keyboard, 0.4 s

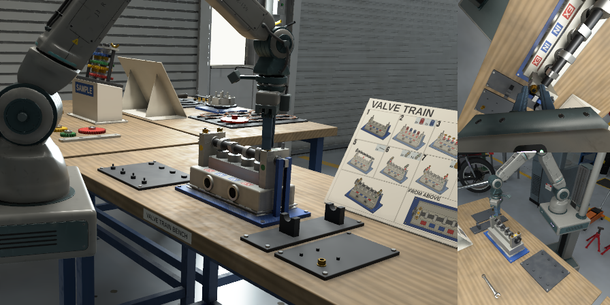R 100 247 1264, 0 100 1, 24 -1 97, 23. Base. Camera 1244, 1 21 98, 100 -4 0

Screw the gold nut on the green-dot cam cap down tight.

> a1 w1 q9 x23
